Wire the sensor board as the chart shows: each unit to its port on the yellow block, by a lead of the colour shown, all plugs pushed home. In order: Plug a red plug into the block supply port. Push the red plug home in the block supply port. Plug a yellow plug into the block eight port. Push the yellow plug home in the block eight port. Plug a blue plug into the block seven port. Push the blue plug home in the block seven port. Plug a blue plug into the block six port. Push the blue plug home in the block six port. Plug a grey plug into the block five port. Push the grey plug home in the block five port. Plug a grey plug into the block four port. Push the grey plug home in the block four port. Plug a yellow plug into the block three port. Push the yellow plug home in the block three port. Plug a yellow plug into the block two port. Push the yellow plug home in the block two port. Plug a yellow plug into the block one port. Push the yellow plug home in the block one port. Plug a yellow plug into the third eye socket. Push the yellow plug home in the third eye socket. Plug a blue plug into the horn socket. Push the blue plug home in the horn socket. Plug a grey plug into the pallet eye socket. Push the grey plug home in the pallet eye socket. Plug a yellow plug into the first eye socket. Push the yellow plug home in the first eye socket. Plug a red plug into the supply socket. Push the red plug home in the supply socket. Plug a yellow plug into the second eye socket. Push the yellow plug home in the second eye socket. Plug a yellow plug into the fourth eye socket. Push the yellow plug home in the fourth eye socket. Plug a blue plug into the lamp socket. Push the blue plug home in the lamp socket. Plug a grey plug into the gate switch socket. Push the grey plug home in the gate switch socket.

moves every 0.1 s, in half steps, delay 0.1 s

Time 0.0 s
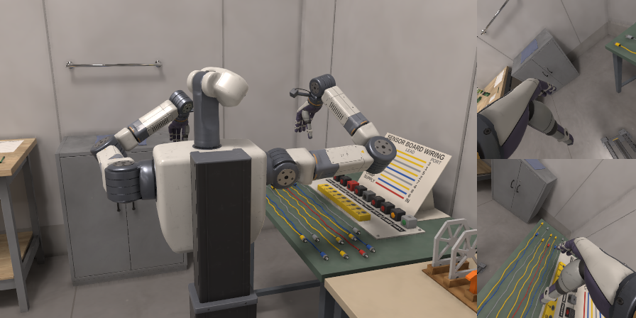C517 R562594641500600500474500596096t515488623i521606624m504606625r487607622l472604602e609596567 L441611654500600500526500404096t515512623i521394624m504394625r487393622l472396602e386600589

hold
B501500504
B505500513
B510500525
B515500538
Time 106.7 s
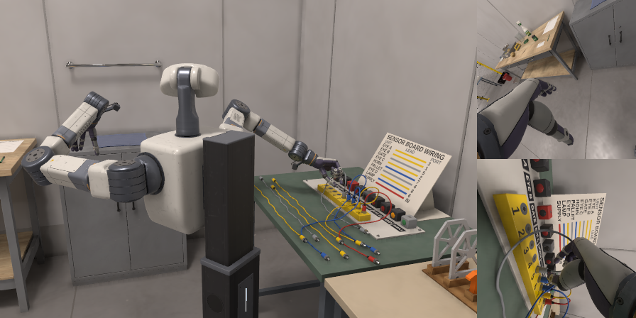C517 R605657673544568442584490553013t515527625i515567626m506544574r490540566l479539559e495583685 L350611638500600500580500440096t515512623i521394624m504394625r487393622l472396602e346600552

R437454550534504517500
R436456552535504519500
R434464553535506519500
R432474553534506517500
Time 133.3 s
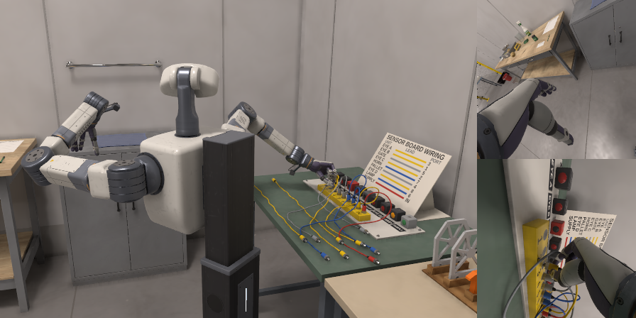C517 R606665685547556432583500556001t515537624i515561626m507545563r490543556l478542551e502586685 L349611637500600500580500440096t515512623i521394624m504394625r487393622l472396602e346600552

hold
Rt502517494i503481493
R499502499t502511496i503486495m500500502r500499502l500499501
R500492497t501500499i501496498m500499503r500498506l501498503
R501484496t500493500i500503499m499499509r500499506l501498505
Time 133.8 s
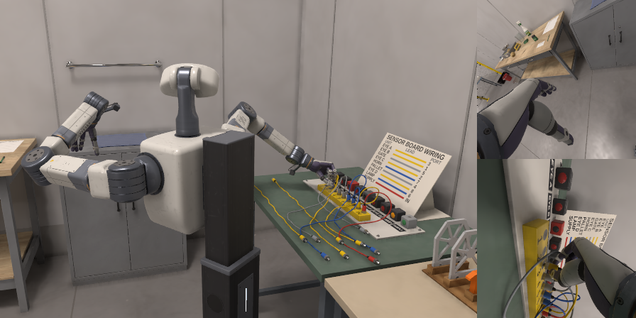C517 R606665685546556432583500556002t516535624i516561625m507545564r490541559l478541553e502585684 L350611637500600500580500440096t515512623i521394624m504394625r487393622l472396602e346600552

R503476494t499493500i499504500m499499506r500499504l500499504
R501474496t499494501i499505501r500500502
Ri499502501m500500502r500500502l500500502
R501496501t500499500m500500502r500500502
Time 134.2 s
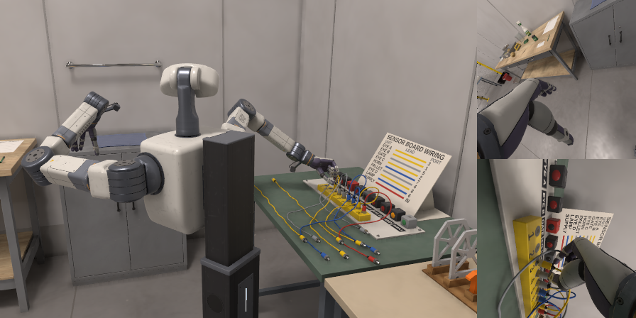C517 R606661684546556432583500556011t515528625i515565626m506544570r490541563l478539557e501583684 L349611637500600500580500440096t515512623i521394624m504394625r487393622l472396602e346600552

Rt500501500m500500502r500500502l501500502
Rm500500502r500500502
Rm500500502l500500501
Rr500499501l500500501
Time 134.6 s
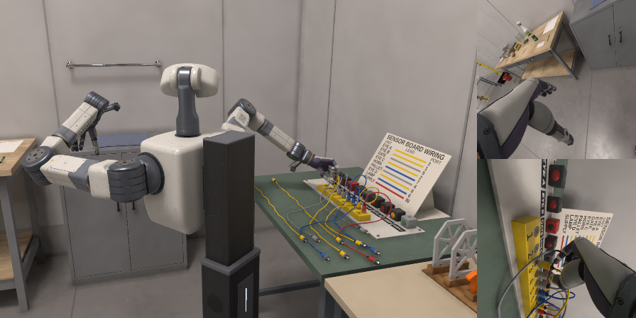C517 R607661684546556432583500556011t515529625i515566626m506543573r490541565l479539559e501582684 L350611638500600500580500440096t515512623i521394624m504394625r487393622l472396602e346600552

R499500499t500506500i501493500
hold
R500502497t500506500i501493500
Rt500506500i501493500
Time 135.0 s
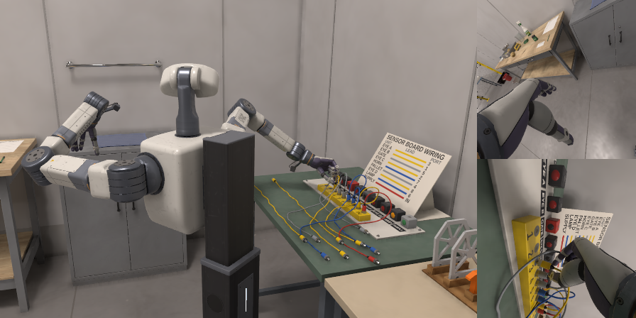C517 R607661684546556432583500556003t515534625i516560626m506544574r490540566l478539559e501582684 L350611637500600500580500440096t515512623i521394624m504394625r487393622l472396602e346600552

Rt500505500i501493500
R500502500t500506499i500498499
R500506503i501492498
R500512503t501513496i502484495m500500498r500501498l501500498
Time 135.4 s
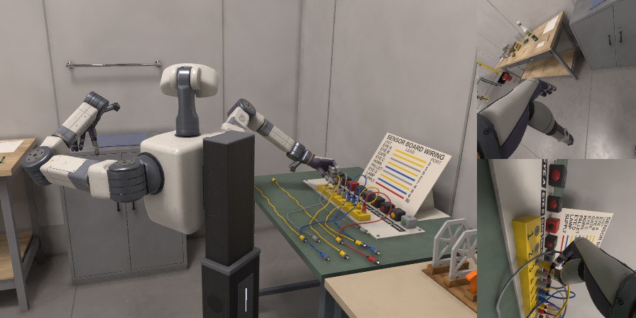C517 R607661684546556432583500556000t515537625i516556627m506544574r490540566l478539560e501583684 L350611637500600500580500440096t515512623i521394624m504394625r487393622l472396602e346600552

R500514503t502520493i504478492m500500497r500500497
R499518501t503522491i504476490m500500497l501500497
R499522501m500500497r500500497
R499524501t504522492m500500497r500500497l501500498
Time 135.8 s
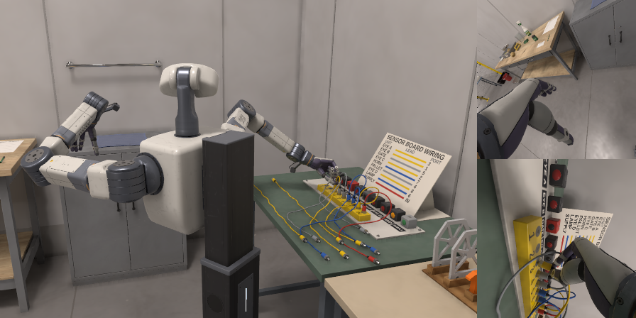C517 R607661684547556431583499556000t513538625i516555626m506544571r490540563l479539557e502584684 L349611637500600500580500440096t515512623i521394624m504394625r487393622l472396602e346600552

R499526501m500500497r500500497l500500498
R499524501
Rm500500497r500501497l500500498
hold
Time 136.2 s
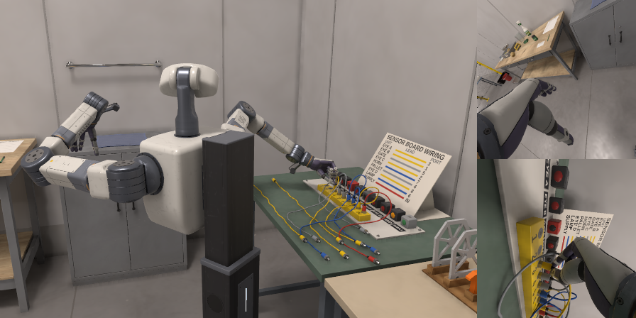C517 R607663685547555432583499556000t513539625i517555627m506544568r490540560l479539555e502585684 L349611637500600500580500440096t515512623i521394624m504394625r487393622l472396602e346600552

Rm500500497r500501497l500501498
Rt504520492i504476490m500500498
R499514499t503513495i502484494m500500501r500500501l500500501
R499510499t502500498i500499498m500500506r500500504
R499504501t503490500i499511500m500500509r500499504l500499505
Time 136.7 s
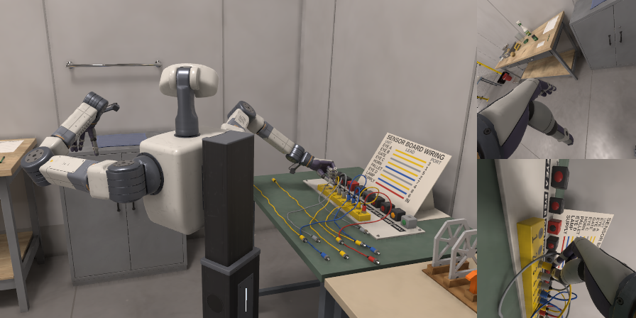C517 R606663685547556432583499556000t513539624i516556627m506544565r490541558l478540553e502585684 L349611637500600500580500440096t515512623i521394624m504394625r487393622l472396602e346600552

R497500503t502489500i499510498m500500508r500500507l500500504
R493494510t501490501i499510499m500499503r500500505
R487486515t500496500i500504499m500500501l501500502
R474476528504500501500i500501500
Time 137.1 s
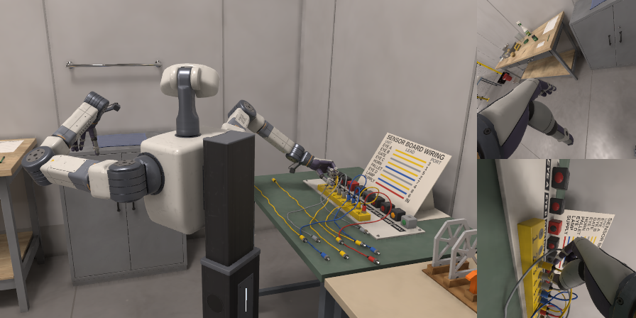C517 R606663686546556432583500556011t515529624i515565625m506543574r490540565l478540557e501584684 L350611638500600500580500440096t515512623i521394624m504394625r487393622l472396602e346600552

R463466536508502503500t500501500i500499500
R450460541520504509500l500500501
R443458539528504514500
R439456535532506516500
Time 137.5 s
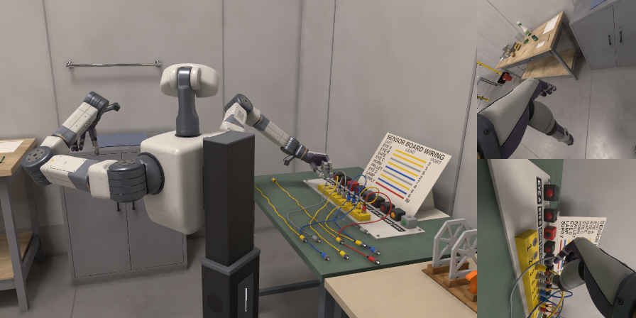C517 R596655694543565437584498555012t515528624i515566625m506543574r490540566l479539559e496571682 L350611638500600500580500440096t515512623i521394624m504394625r487393622l472396602e346600552

R436458532535506516500
R433464532535506516500
R432470531532506516500
R428478532534506517500
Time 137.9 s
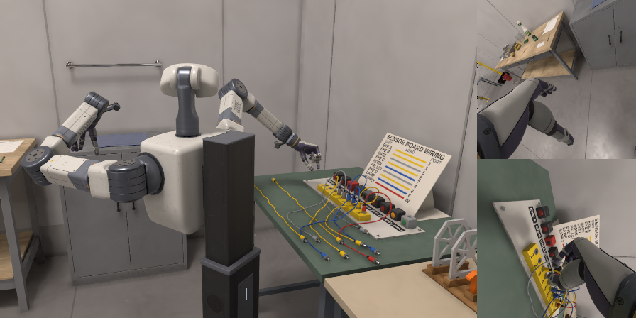C517 R584648701533581452586495551011t515528624i515566625m506543574r490540566l479539559e491559677 L350611637500600500580500440096t515512623i521394624m504394625r487393622l472396602e346600552

R425486532534506517500
R425496532534506517500
R425502532534506517500
R425510532534506517500
